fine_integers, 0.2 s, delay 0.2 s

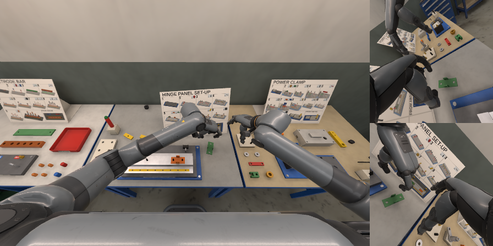R 481 -264 190, 0 -1 -100, 97 26 -1, 96, tips 17 -13 122, 29 106 123, 6 107 125, -18 107 121. L 483 -129 133, 0 1 -100, -16 99 1, 33, tips 17 -13 111, 27 -80 112, 6 -44 75, -13 -40 67. Base. Head 0 52. Camera 126 0 715, 61 0 -79, 0 -100 0
48093,-26418,19014,19133,24897,-121,9600,1693,-1272,12194,2906,10601,12348,560,10698,12457,-1798,10692,12104,48292,-12886,13326,-2555,31308,92,3260,1668,-1273,11051,2693,-7986,11154,560,-4379,7451,-1311,-4035,6677,0,0,0,-2,9086

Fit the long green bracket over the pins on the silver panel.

48073,-26418,19022,19100,24911,-110,9600,1683,-1259,12197,2905,10594,12350,560,10686,12460,-1797,10676,12109,50168,-15520,6081,942,31423,-6,3237,1678,-1275,11059,2689,-7981,11159,560,-4425,7465,-1313,-4034,6686,6,5,-1,1,9084
